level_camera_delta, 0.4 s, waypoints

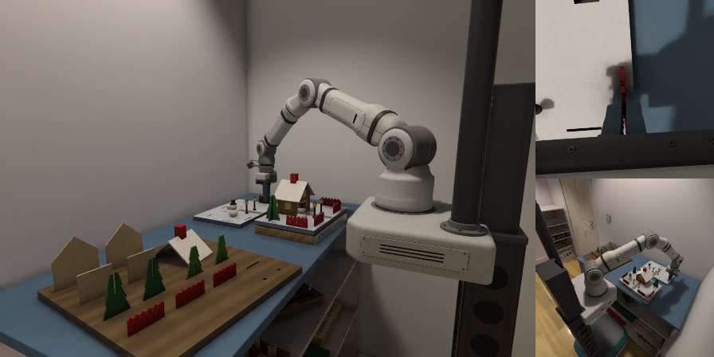R -7 346 1450, 0 100 0, 48 0 87, 3. Base. Camera 387, 0 17 98, 100 0 0

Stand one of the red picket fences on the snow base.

R500505500500500500517
